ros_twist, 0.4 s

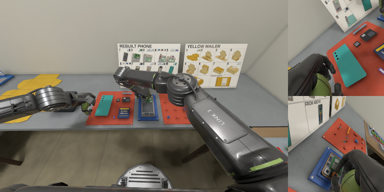R 518 19 17, -1 -2 -100, 3 -100 2, 2, tips 18 33 107, 18 58 109, 7 43 69, -10 41 61, -22 40 55. L 402 291 61, 0 0 -100, -100 -4 0, 13, tips 17 -27 107, 17 -67 108, 6 -43 74, -10 -40 66, -21 -39 60. Base. Camera 102 6 486, 69 2 -73, 3 -100 0

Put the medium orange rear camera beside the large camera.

right_twist: {linear: {x: 0.001, y: -0.001, z: 0.000}, angular: {x: -0.01, y: -0.01, z: -0.01}}
right_gripper: {position: 0.000}
right_thumb: {thumb_x: 0.000, thumb_y: 0.000, thumb_z: 0.000}
right_index: {index_x: 0.000, index_y: 0.000, index_z: 0.000}
right_middle: {middle_x: 0.000, middle_y: 0.000, middle_z: 0.000}
right_ring: {ring_x: 0.000, ring_y: 0.000, ring_z: 0.000}
right_little: {little_x: 0.000, little_y: 0.000, little_z: 0.000}
left_twist: {linear: {x: 0.000, y: -0.001, z: 0.001}, angular: {x: 0.00, y: 0.00, z: 0.00}}
left_gripper: {position: 0.014}
left_thumb: {thumb_x: 0.000, thumb_y: 0.000, thumb_z: 0.000}
left_index: {index_x: 0.000, index_y: 0.000, index_z: 0.000}
left_middle: {middle_x: 0.000, middle_y: 0.000, middle_z: 0.000}
left_ring: {ring_x: 0.000, ring_y: 0.000, ring_z: 0.000}
left_little: {little_x: 0.000, little_y: 0.000, little_z: 0.000}
cmd_vel: {linear: {x: 0.000, y: 0.000}, angular: {z: 0.000}}
